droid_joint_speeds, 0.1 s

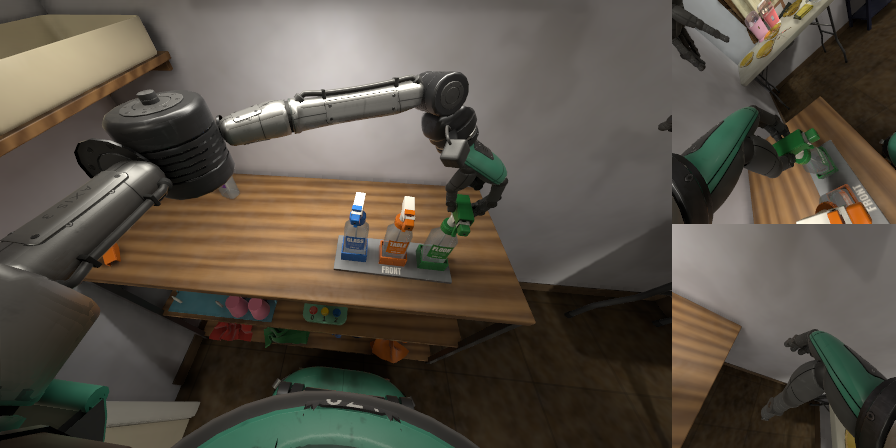R joints 68 88 -39 97 80 -77 18, 490 -498 351, 0 0 -100, 99 -17 0, 96, tips 15 -12 123, 21 106 124, 4 106 125, -13 107 122, -28 104 102. L joints 93 4 -86 76 103 -57 -27, 444 -198 226, 0 -3 -100, 7 100 -3, 20, tips 15 -30 124, 24 -65 125, 6 -66 124, -10 -43 56, -22 -42 51. Torso joints 259. Base. Camera 127 9 545, 62 8 -78, 11 -99 -1

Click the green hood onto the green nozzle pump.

[0.00, -0.01, 0.00, -0.01, -0.01, 0.00, -0.01, 0.00, 0.000, 0.000, 0.000, 0.000, 0.000, 0.000, 0.000, 0.000, 0.000, 0.000, 0.000, 0.000, 0.000, 0.000, 0.000, -0.06, -0.01, -0.02, -0.03, -0.03, 0.03, -0.03, 0.95, 0.000, 0.000, 0.000, 0.000, 0.000, 0.000, 0.000, 0.000, 0.000, 0.000, 0.000, 0.000, 0.000, 0.000, 0.000, 0.000, 0.000, 0.000, 0.00]
